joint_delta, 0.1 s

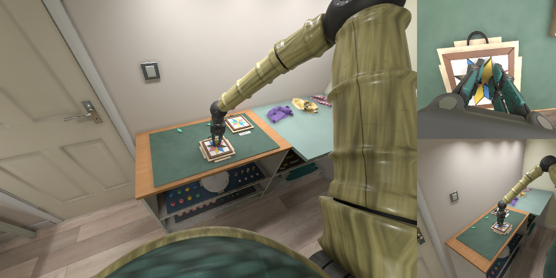R joints 131 18 25 108 -60 -37 64, 736 -150 60, 11 -2 -99, -17 -99 0, 21. Torso joints 587. Base. Camera 132 -12 641, 73 -10 -68, -14 -99 0

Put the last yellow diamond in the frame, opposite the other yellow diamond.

R482515519478534460465495 B500500500
